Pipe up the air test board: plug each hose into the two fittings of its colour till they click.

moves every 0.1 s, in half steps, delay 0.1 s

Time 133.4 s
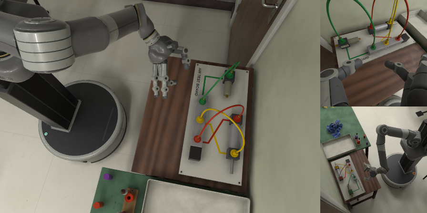C570 R514708363558569456441499420060t500457667i530625657m500540669r470624657e437601323

hold
hold
R500498500
hold
hold
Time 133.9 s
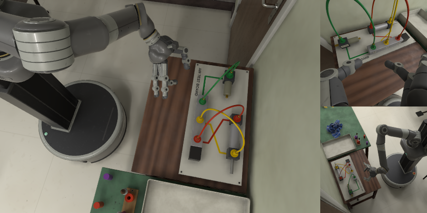C570 R514708363558569456441499420060t500457667i530625657m500540669r470624657e437601323

hold
hold
hold
hold
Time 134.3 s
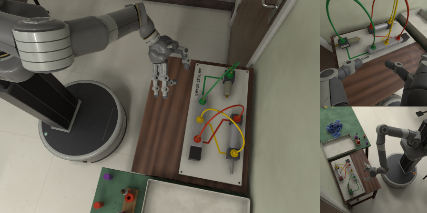C570 R514708363558569456441499420060t500457667i530625657m500540669r470624657e437601323

hold
hold
hold
hold
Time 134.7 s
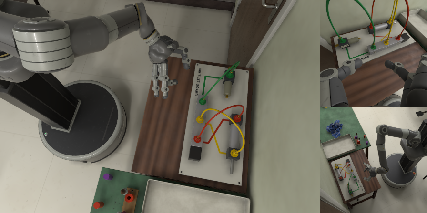C570 R514708363558569456441499420060t500457667i530625657m500540669r470624657e437601323

done
